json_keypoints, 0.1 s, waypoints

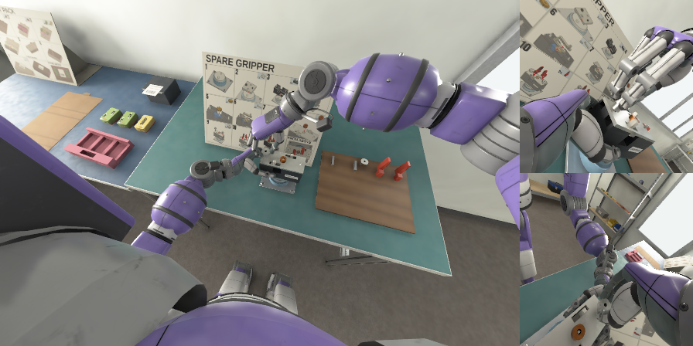R 379 77 992, 0 -1 -100, -35 94 -1, 18, tips 15 31 124, 23 64 125, 6 64 125, -10 41 57. L 379 47 920, -3 -98 -19, -100 4 0, 50, tips 16 -14 125, 22 -78 125, 5 -79 125, -12 -78 122. Base. Head 15 61. Camera 84 17 1403, 47 13 -87, 26 -97 0
{"right": {"points": [378.6, 77.8, 1112.4, 385.9, 58.7, 992.6, 372.4, 94.5, 992.2], "thumb": [15.4, 30.6, 124.1], "index": [23.4, 63.6, 124.6], "middle": [5.8, 64.1, 124.8], "ring": [-10.0, 41.2, 57.4]}, "left": {"points": [383.5, 164.5, 943.3, 344.5, 48.0, 919.9, 414.4, 45.6, 920.2], "thumb": [15.7, -13.7, 124.5], "index": [22.0, -78.4, 125.4], "middle": [4.5, -78.9, 125.0], "ring": [-11.7, -78.5, 121.8]}, "base": [0.0, 0.0, 0.000], "head": [0.262, 1.065]}

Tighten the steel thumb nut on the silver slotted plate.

{"right": {"points": [379.1, 77.7, 1111.7, 376.2, 66.8, 991.7, 382.8, 88.7, 991.7], "thumb": [16.1, 40.2, 121.2], "index": [22.8, 60.8, 123.7], "middle": [5.8, 60.7, 123.5], "ring": [-10.0, 43.7, 55.5]}, "left": {"points": [383.3, 163.7, 942.4, 351.4, 47.1, 919.0, 406.8, 45.1, 919.0], "thumb": [16.4, -50.8, 114.5], "index": [20.2, -56.7, 121.0], "middle": [3.8, -68.4, 123.1], "ring": [-12.4, -73.9, 120.5]}, "base": [0.0, 0.1, 0.000], "head": [0.261, 1.060]}
